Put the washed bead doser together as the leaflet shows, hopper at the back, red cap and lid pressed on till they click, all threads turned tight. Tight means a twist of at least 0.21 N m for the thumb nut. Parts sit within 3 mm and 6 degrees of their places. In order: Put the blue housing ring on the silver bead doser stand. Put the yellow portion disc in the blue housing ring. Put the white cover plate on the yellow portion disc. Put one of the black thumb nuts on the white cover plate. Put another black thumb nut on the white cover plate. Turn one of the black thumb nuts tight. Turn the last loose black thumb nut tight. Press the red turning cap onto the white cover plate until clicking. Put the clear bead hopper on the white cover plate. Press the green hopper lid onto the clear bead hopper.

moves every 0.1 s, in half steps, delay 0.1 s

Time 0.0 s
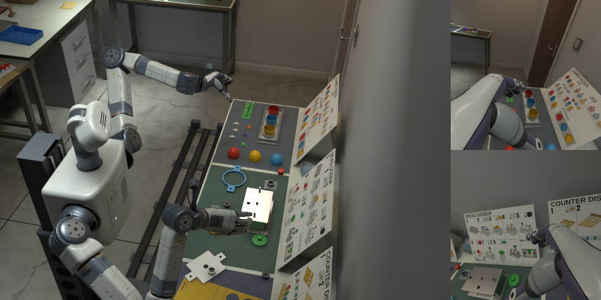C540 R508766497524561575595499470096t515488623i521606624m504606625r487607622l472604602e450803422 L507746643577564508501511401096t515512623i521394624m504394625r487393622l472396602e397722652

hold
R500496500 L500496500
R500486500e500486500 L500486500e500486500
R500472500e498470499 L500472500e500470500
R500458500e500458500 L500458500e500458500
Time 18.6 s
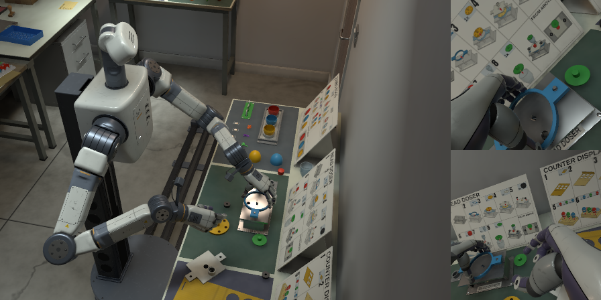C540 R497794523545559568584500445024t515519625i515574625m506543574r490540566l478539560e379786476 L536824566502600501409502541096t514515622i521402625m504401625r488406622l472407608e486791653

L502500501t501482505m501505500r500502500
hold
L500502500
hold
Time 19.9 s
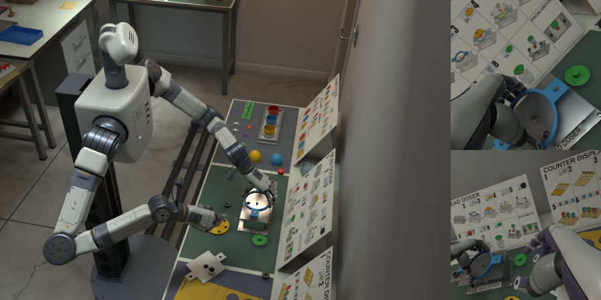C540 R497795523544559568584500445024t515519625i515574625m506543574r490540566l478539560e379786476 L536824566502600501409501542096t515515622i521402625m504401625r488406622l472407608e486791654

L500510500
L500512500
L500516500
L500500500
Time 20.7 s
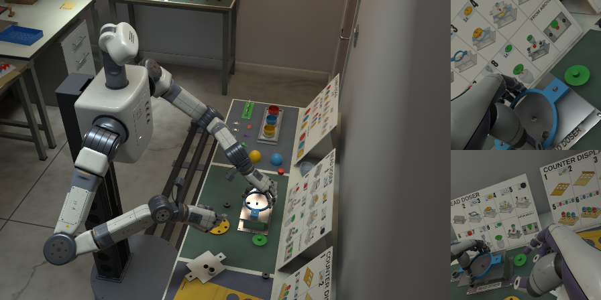C540 R497795523544559568584500445024t515519625i515574625m506543574r490540566l478539560e379786476 L536824566502600501409501542096t515515622i521402625m504401625r487406622l472407608e486791653

hold
Lt500484504m500505500r500502500
L500498500
L498496499
hold
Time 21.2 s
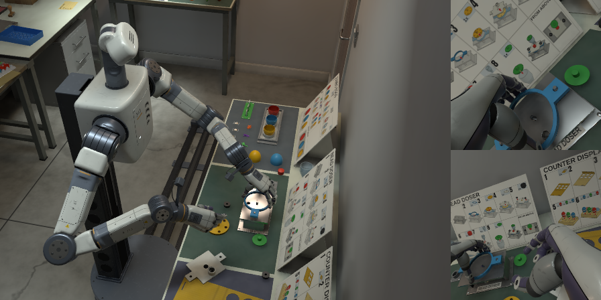C540 R497795523544559568584500445024t515519625i515574625m506543574r490540566l478539560e379786476 L536824566502600501409501542096t515515622i521402625m504401625r487406622l472407608e486791653

L500500500
L500506500
L500510500
L500510500
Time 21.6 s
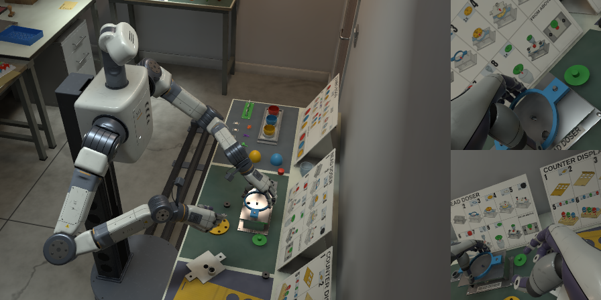C540 R497795523544559568584500445024t515519625i515574625m506543574r490540566l478539560e379786476 L536825566502600501409501542096t515515622i521402625m504402625r487406622l472407608e486791653

L500510500
L500510500
L500510500
L500514500
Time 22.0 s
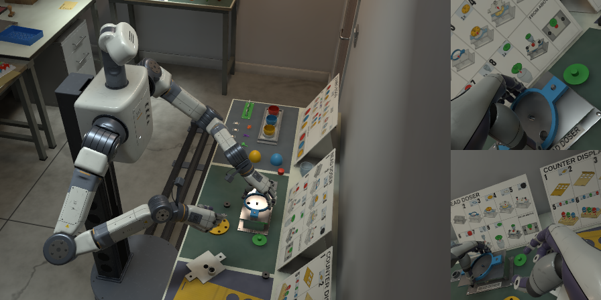C540 R497794523545559568584500445024t515519625i515574625m506543574r490540566l478539560e379786476 L536826566502600501409502542096t515516622i521402625m504402625r487406622l472407608e485792653

L500516500
L503496499t501483505r501502500
L500486500
hold
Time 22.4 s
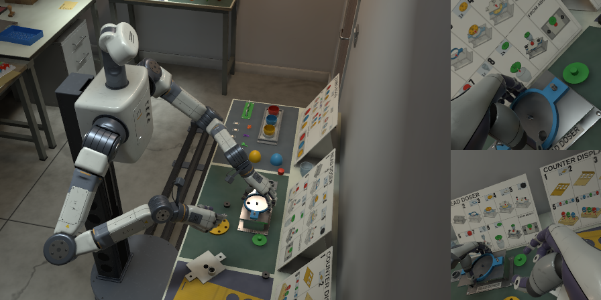C540 R497795523544559568584500445024t515519625i515574625m506543574r490540566l478539560e379786476 L537826566502600501409501542096t516516622i521403625m504402625r488406621l472407608e485792653

hold
hold
Lt499484504i499511501r500503500
L500498500500498500500
L500494500
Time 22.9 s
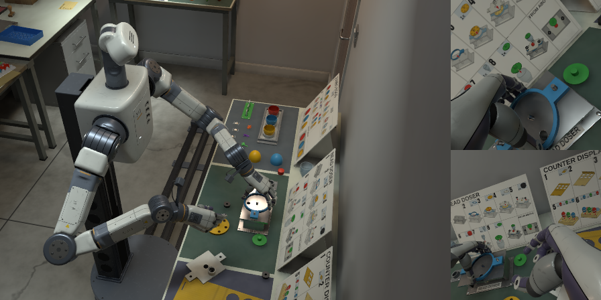C540 R497795523544559568584500445024t515519625i515574625m506543574r490540566l478539560e379786476 L536826566502600501409501542096t515516622i521403625m504402625r488407621l472407608e485792653

L500488500
L499486502
L499488502
hold
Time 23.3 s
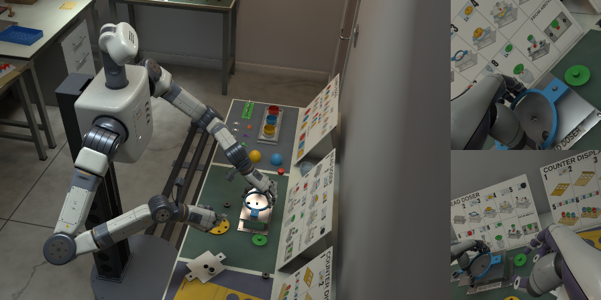C540 R497795523544559568584500445024t515519625i515574625m506543574r490540566l478539560e379786476 L536824566502600501409501541096t515516622i521403625m504402625r487407621l472407608e486791653

L502500501
L500506500
L500508500
L499510502
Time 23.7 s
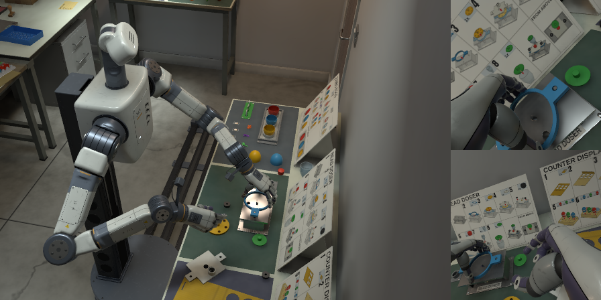C540 R497795523544559568584500445024t515519625i515574625m506543574r490540566l478539560e379786476 L537824566502600501409501541096t515516622i521403625m504402625r487407621l472407608e485791653

L499510502
L499510502
L500510500
L500510500
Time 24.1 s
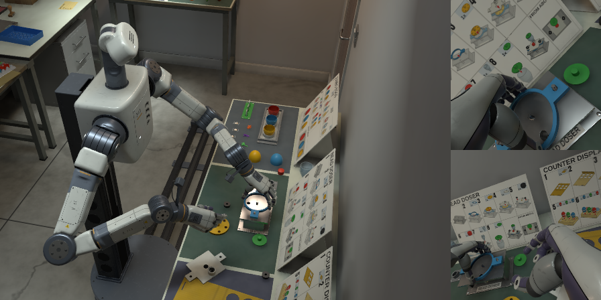C540 R497795523544559568584500445024t515519625i515574625m506543574r490540566l478539560e379786476 L536826566502600501409501541096t515516622i521403625m504402625r487407621l472407608e485792653

L499510502
hold
hold
hold
Lt500491503i499506501m500503500r500502500
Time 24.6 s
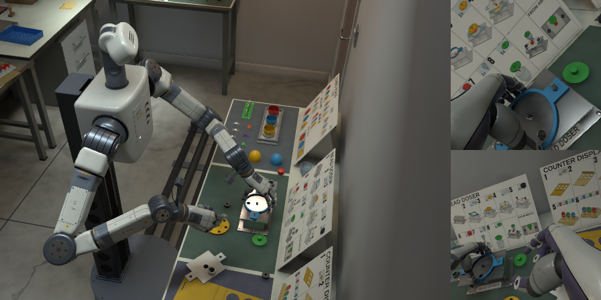C540 R497795523544559568584500445024t515519625i515574625m506543574r490540566l478539560e379786476 L536828566502600501409501541096t515516622i521403625m504402625r487407621l472407608e484792653

Lt500499500i500501500m500501500r500501500
Lt500502499i500498500m500498500r500498500l500498499
Lt500504497i500496500m500496500r500496500l500496498
Lt500507495i500491498m500486497r500486500l500489495
Li499484494m500486497r500481496l499481489
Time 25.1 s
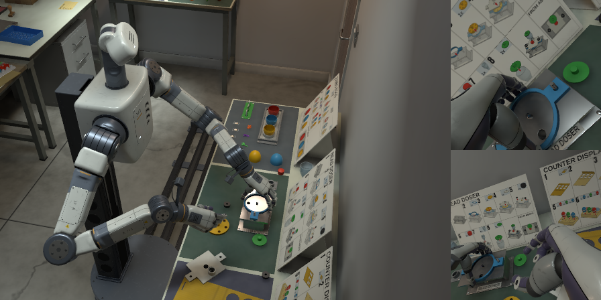C540 R497795523544559568584500445024t515519625i515574625m506543574r490540566l478539560e379786476 L536828566502600501409501541096t515520619i522397625m504396624r487401622l473405607e484792653

L501500498t500500499i499487494m500491497r500486496
Lt500496502i500495497l499490494
R498508508500504500500t500504500i500497500 L499488502498498499500i500501500l499496497
R494528525500514500500t501518496i502483496m500500498r500500498l501500498 L497466510494496500500t498497502
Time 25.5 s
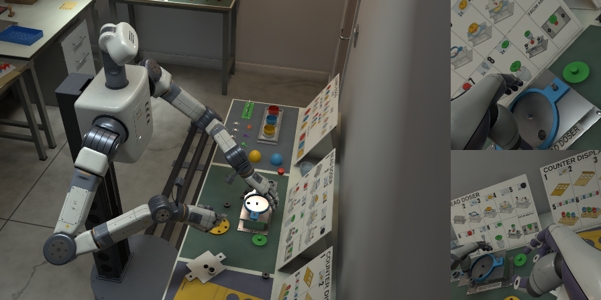C540 R497795523545559568583500445024t515519625i515574625m506543574r490540566l478539560e379786476 L536828566502600501409501541096t515520618i521386620m504387621r487387618l472390599e484792653

R490546543499524502500t500506499i500495499m500501500r500500499l501500499 L492450525487492502500t500500501
R489556553499530502500t501519495i502482495m500500498r500500498l500500498 L485450548475486505500
R488560559497534501500t499493502i498507502m500500501r500500501l500500501 L481456567469482505500
R489564562497536501500i499507502 L478462575467482504500e461510590
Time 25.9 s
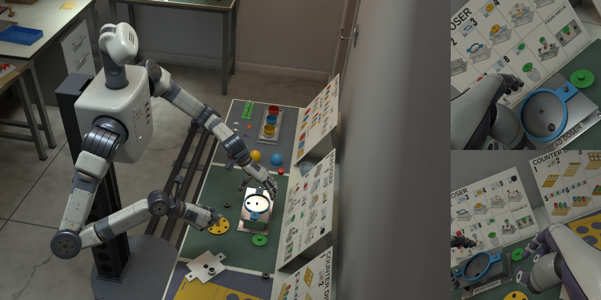C540 R495806533557559557570500429001t516535622i517559623m506543573r490540565l479539558e373805504 L534817574501599485405505531096t515520620i521387620m504387621r487387618l472389598e481794664

R489566560497536501500e466534672 L476464574467482506500
R489568555499536502500e470512646 L476466574467482506500
R490568551499534502500e476498621 L477468572467480504500
R491568548497534501500e484494602 L476470574467480504500
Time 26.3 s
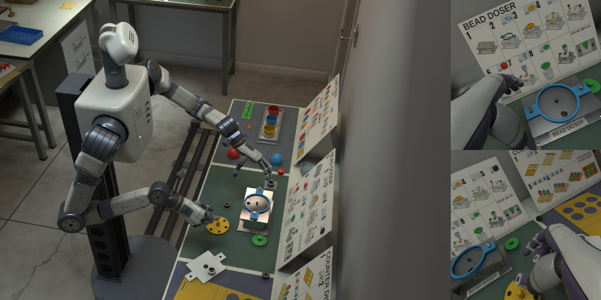C540 R493821544569560540550501413018t515524625i515570625m506543574r490540566l479539560e367809535 L528809589502592462402509516096t515519620i521387620m504387621r487387618l472389598e469795683

R494560540497530501500e493494575 L476470574467482506500
R495550528498522499500e501496544 L476472576467482506500
R497536516498514499500e502500520 L474472574467482506500
R498518506e503500505 L474474574467480504500
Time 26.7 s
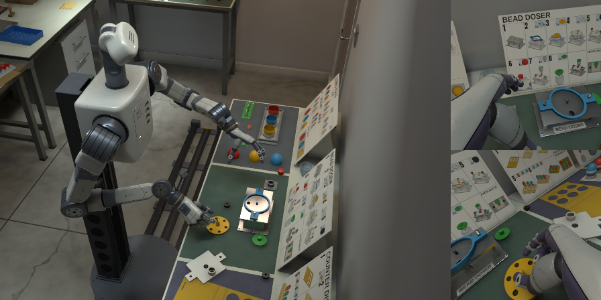C540 R492831550574561528535500406018t515524625i515570625m506543574r490540566l479539560e366808546 L524803603505582443400507502096t515519620i521387620m504387621r487387618l472389598e458793697

Re502500501 L475474572467480504500
L475474572469482505500
L477476566471484505500
L481480555475486505500
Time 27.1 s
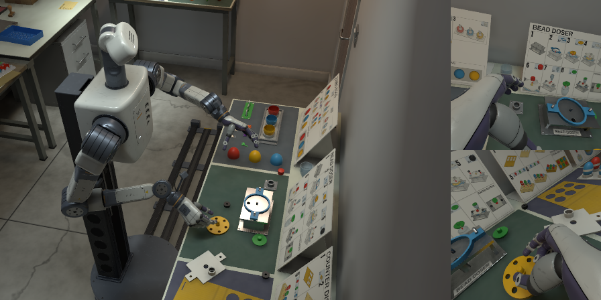C540 R492832550575561527534500406018t515524625i515570625m506543574r490540566l479539560e366808546 L519797617512567427401503487096t515519620i521387620m504387621r487387618l472389598e440785712

L487488536482490503500
R501502498 L495494517
L499498504
hold
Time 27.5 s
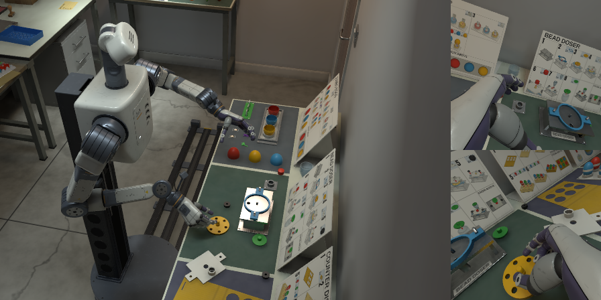C540 R492832550575561527534500406018t515524625i515570625m506543574r490540566l479539560e366808546 L516794623515559421402500481096t515519620i521387620m504387621r487387618l472389598e429779718

R500500500500502500500
hold
hold
R510520503e515510480
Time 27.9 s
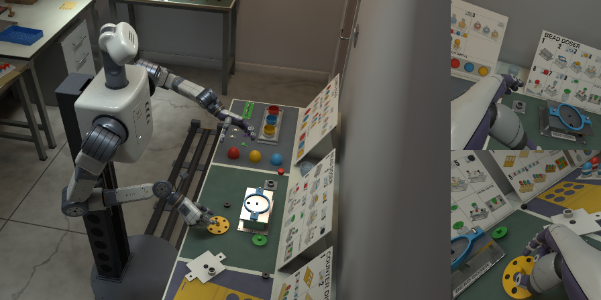C540 R492832550575561526533500406018t515524625i515570625m506543574r490540566l479539560e366808547 L516794624515559421402500481096t515519620i521387620m504387621r487387618l472389598e429779718

R519538506501498503500e528516465
R521538507e529516467
R515528505e522510478
R508514502e512506489
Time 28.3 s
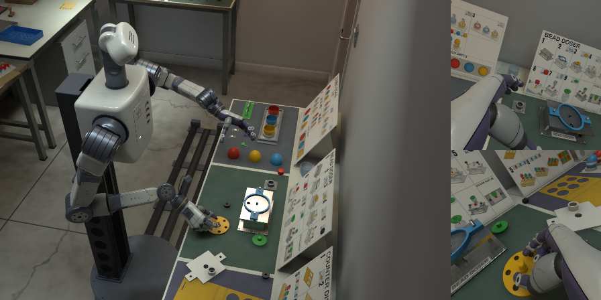C540 R496839551574561527534501406018t515524625i515570625m506543574r490540566l479539560e371811541 L516794623515559421402500481096t515519620i521387620m504387621r487387618l472389598e429779718

Re506502495
hold
Rt500507500i499496500
hold
Ri500495500
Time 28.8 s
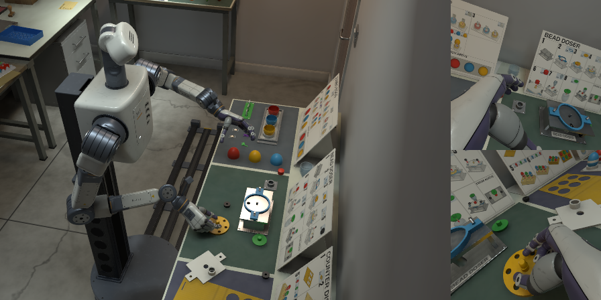C540 R496840551574561527534501406014t515527625i515568625m506543574r490540566l479539560e372811540 L516794623515559421402500481096t515519620i521387620m504387621r487387618l472389598e429779718

Rt500505500i500495500
Rt500505500i501495500
Rt500505500i500495500
Rt500505500i501495500
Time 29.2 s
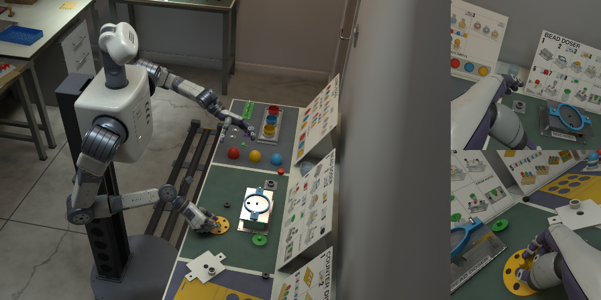C540 R496840551574561527534501406004t515533625i515563626m506543574r490540566l479539560e372811540 L516794623515559421402500481096t515519620i521387620m504387621r487387618l472389598e429779718

Rt500505500i500495500
Rt500501499i500498499
Rt501507497i501492497m500500499r500500499l500500499
Rt501514495i502486495m500500497r500500497l500500497
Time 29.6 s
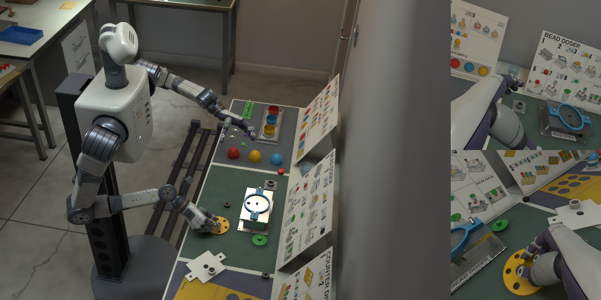C540 R496839551574561527534501406002t515535625i515560626m506543574r490540566l479539560e372811540 L516794623515559421402500481096t515519620i521387620m504387621r487387618l472389598e429779718

Rt502518494i503483494l501500497
Ri503484494m500500497r500500497
Rt502517494m500500497r500500497l501501498
Rm500500497l500500498
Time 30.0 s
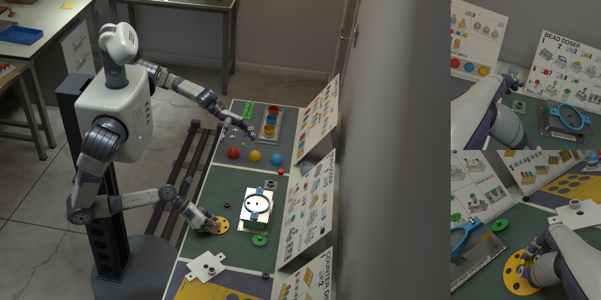C540 R496840551574561527534501406000t515536624i516559625m506544571r490540563l479539557e372811540 L516794623515559421402500481096t515519620i521387620m504387621r487387618l472389598e429779718

Rm500500497r500500497l500500498
Rm500500497r500500497l500500498
hold
R500488500m500500497r500501498l500501498e504502487
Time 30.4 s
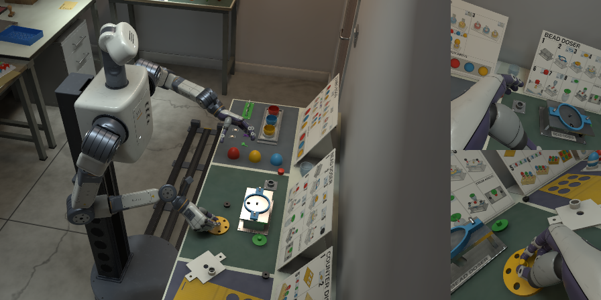C540 R496840551574561527534501406000t515537624i516559625m507544567r490540559l479540554e372811540 L516794623515559421402500481096t515519620i521387620m504387621r487387618l472389598e429779718

R502464501e515506461
R511438504500498500500e537514436
R529420509500494500500m500501498r499501499l500501498e567520427
R547420517500492500500e598520430
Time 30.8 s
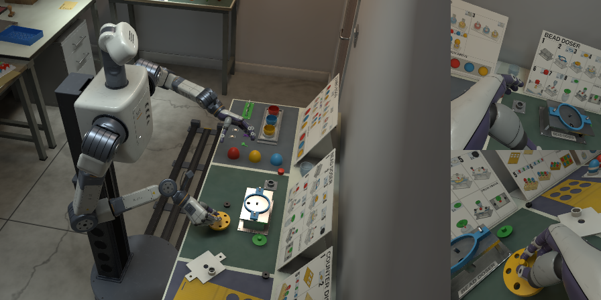C540 R499828552574561528535500406000t515537624i516559625m507544564r490541557l478541552e379814529 L516794623515559421402500481096t515519620i521387620m504387621r487387618l472389598e429779718

R562426522500492500500e619516443
R573436527500492500500t503517494r500501499e628510461
R581446530500492500500e629502478
R586456532500492500500e627492484
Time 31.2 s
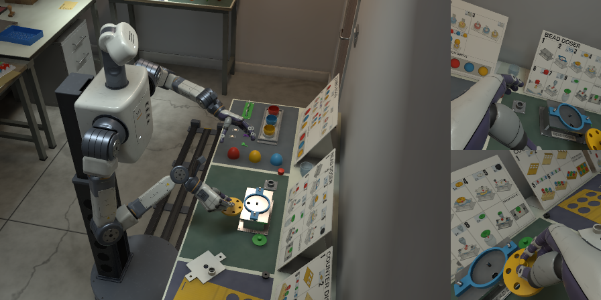C540 R511816557573561532540500408000t515537624i516559625m507545563r490542556l478542551e398816522 L516794623515559421402500481096t515519620i521387620m504387621r487387618l472389598e429779718

R586468532500492500500e623482482
R583482529500494500500e607478488
R572498525500494500500e575482503
R553512519e541490509
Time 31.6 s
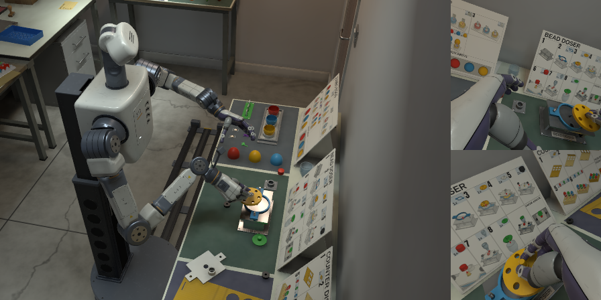C540 R529810564571561535544500410000t515537624i516559625m507545563r490542556l478542551e424813519 L516794623515559421402500481096t515519620i521387620m504387621r487387618l472389598e429779718

R530524512500496500500
R513526506
R504518501
R500508500
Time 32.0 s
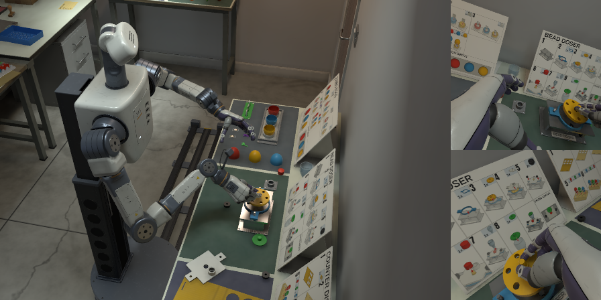C540 R535815567570561536546500411000t515537624i516559625m507545563r490542556l478542551e429812521 L516794623515559421402500481096t515519620i521387620m504387621r487387618l472389598e429779718

R499504497
hold
hold
R500500500
hold
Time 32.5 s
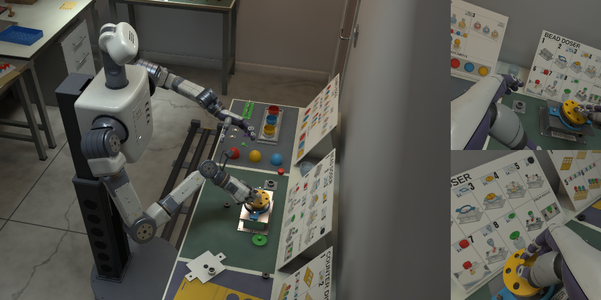C540 R535815566570561536546500411000t515537624i516559625m507545563r490542556l478542551e429812521 L516794623515559421402500481096t515519620i521387620m504387621r487387618l472389598e429779718

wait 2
R499502502500498500500
R497506501502496501500
R498510499
R498510499
R500512500
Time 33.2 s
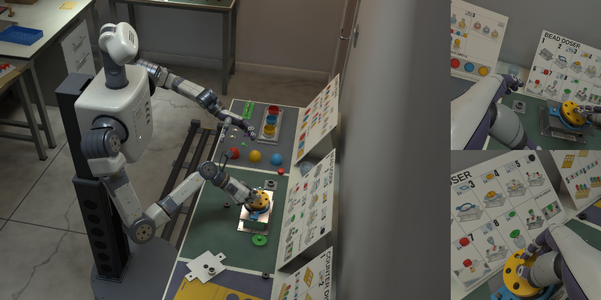C540 R534817566569561538547501412000t515537624i516559625m507545563r490542556l478542551e428812520 L516794623515559421402500481096t515519620i521387620m504387621r487387618l472389598e429779718

R500512500
R500510500
R500510500
R500510500
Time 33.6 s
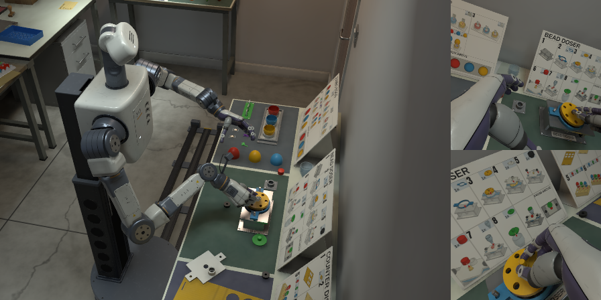C540 R534819566569561538547501412000t515537624i516559625m507545563r490542556l478542551e427813520 L516794624515559421402500481096t515519620i521387620m504387621r487387618l472389598e429779718

R500510500
R500510500
R500512500
R500512500
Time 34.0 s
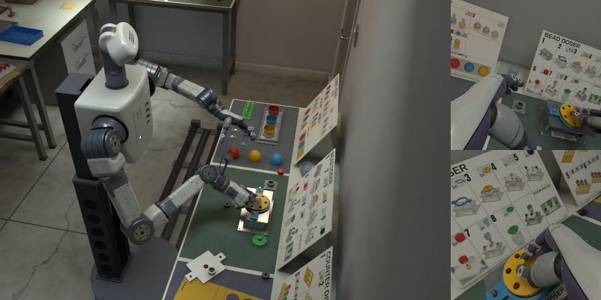C540 R534821566569561538547501412000t515537624i516559625m507545563r490542556l478542551e426813520 L516794623515559421402500481096t515519620i521387620m504387621r487387618l472389598e429779718

R499510502
R499506502
Re504498495
hold
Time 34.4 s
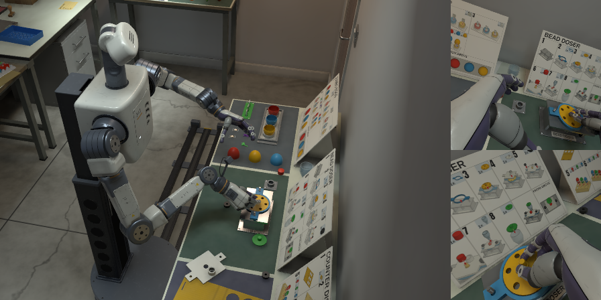C540 R534823566569561538547501412000t516537624i516559625m507545563r490542556l478542551e426813520 L516794623515559421402500481096t515519620i521387620m504387621r487387618l472389598e429779718

hold
Rt502512496i501488496r500501500
Rt501504499i501496499
R500502500t500499500i500501500r500499500
Rt500497500i500503500r500499500
Rt500495500i500504500
Rt499490500i499508500m500498503r500499504l500499503
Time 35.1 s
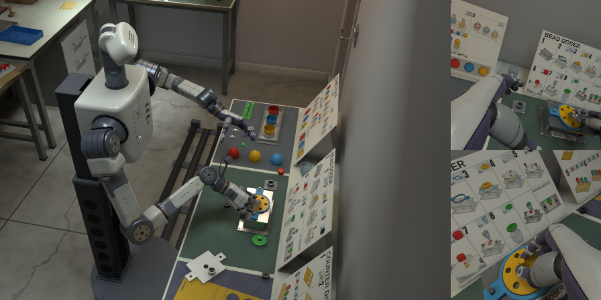C540 R534823566569561538547501412003t516535624i516561626m507545563r490542556l478542551e426813519 L516794623515559421402500481096t515519620i521387620m504387621r487387618l472389598e429779718

Rt499492500i499506500m500497505
Ri499503500m500499509r500499507l501498506
Rt500499500m500500506l500499503
Rm500501504r500500504
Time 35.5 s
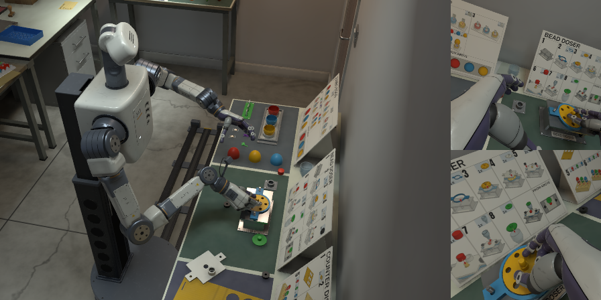C540 R534824566569561538547501412014t515526624i515568626m507542568r490541561l478540554e426813519 L516794623515559421402500481096t515519620i521387620m504387621r487387618l472389598e429779718

R498496499m500500502r500500502l500500502
R490476493497498501500m500500502r500500502
R480458483494494505500
R470460463487486508500m499501502l501500502
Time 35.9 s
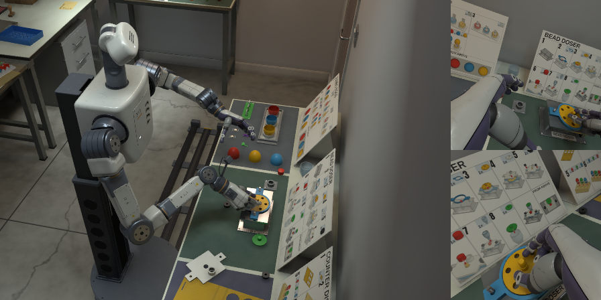C540 R533820566568562538548500413014t515526624i515568626m507543573r490540565l478539558e426812517 L516794624515559421402500481096t515519620i521387620m504387621r487387618l472389598e429779718

R466472449482480511500e491478424
R475484461487484508500
hold
R500500500
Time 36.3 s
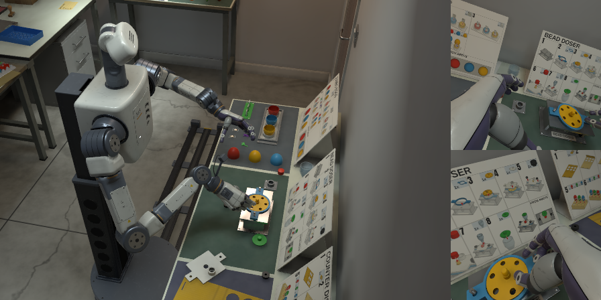C540 R527815557560570539558496418014t515526624i515568626m506543574r490540566l479539559e424809506 L516794623515559421402500481096t515519620i521387620m504387621r487387618l472389598e429779718

hold
hold
Rt500499500i500501500
Rt500491502i501511502m500501512
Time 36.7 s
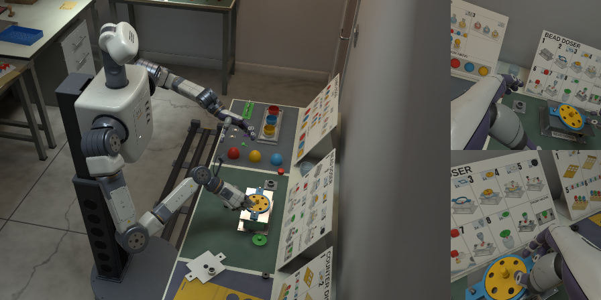C540 R527815558560570539558496418014t515526624i515568626m506544574r490540566l479539559e425809507 L516794624515559421402500481096t515519620i521387620m504387621r487387618l472389598e429779718

Rt500477502i503523502m499510532
Rt500468499i506531499m498539546
Rt500471497i506525497m501561537
Ri505515497m501545518
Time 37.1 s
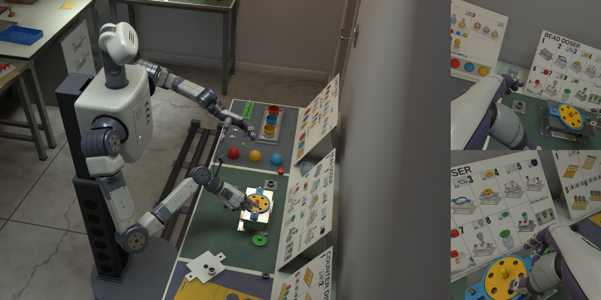C540 R527815558560570539558496418051t515506626i518591628m505554608r490540566l479539559e425809507 L516794624515559421402500481096t515519620i521387620m504387621r487387618l472389598e429779718

Rt500492498i503506498m502527502
Rm501510499
hold
hold
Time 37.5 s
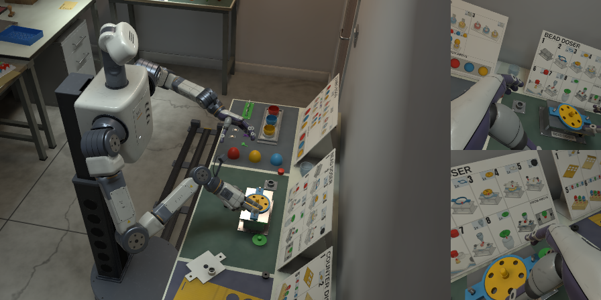C540 R527815558560570539558496418096t515488623i523602625m506605625r490540566l479539559e425809507 L516794623515559421402500481096t515519620i521387620m504387621r487387618l472389598e429779718

hold
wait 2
R488504473492490506500t500515501i500492500m500489500
R473508447484482512500t500516501i500491500m500488500
R463510432479476514500t500514500i500491499m500488500
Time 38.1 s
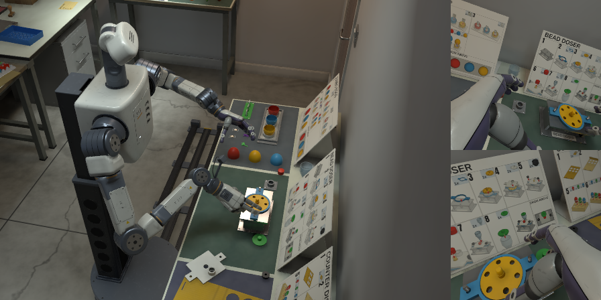C540 R524816553555574538563493423081t515500624i523594626m506598625r490540566l479539559e422807500 L516794624515559421402500481096t515519620i521387620m504387621r487387618l472389598e429779718

R462512429479474514500t500512500i501492499m500488500e471452407
R462512429479474514500t500514500i500489500m500488500e471442405
R464512430478474516500t500512500i500488500m500488500
R463512432478474516500t500504500i500489500m500488500
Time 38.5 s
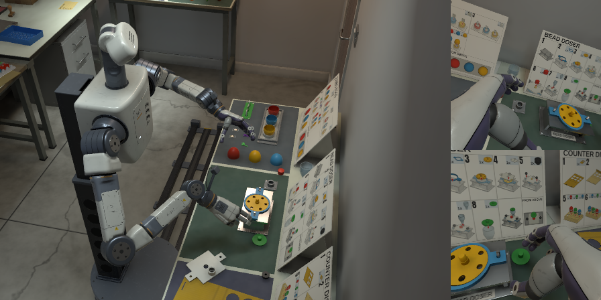C540 R517819539542584535575490435056t515513624i524584626m506585625r490540566l479539559e418799485 L516794623515559421402500481096t515519620i521387620m504387621r487387618l472389598e429779718

R463512432479474514500t500502500i500495500m500495500
R462514429479474514500t500502500i500496500m500496500
R463514432478474516500t500504500
R463516432476474516500t500502500m500498500
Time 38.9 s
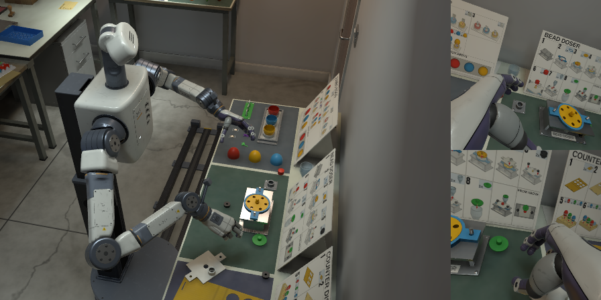C540 R509822524526592527587489452044t515517624i524576625m506577625r490540566l479539559e411785470 L516794623515559421402500481096t515519620i521387620m504387621r487387618l472389598e429779718

R463518432476474516500t500505499i500496499m500497499
R462520433478474516500t500499500i501500500m500499500
R462520433479474514500t500499500i500501500
R464524436479474514500
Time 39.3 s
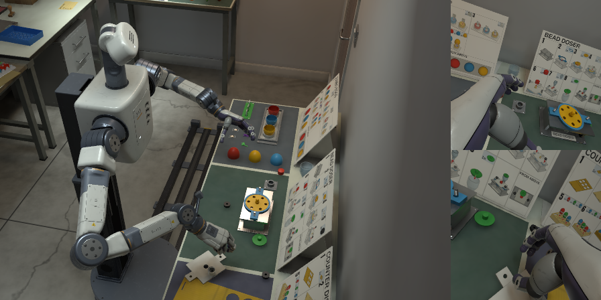C540 R499827508510599513596493474040t515519624i524575625m506575625r490540566l479539559e404767459 L516794623515559421402500481096t515519620i521387620m504387621r487387618l472389598e429779718

R466528441481476515500
R474528456484480512500
R484528470487486508500
R492520485
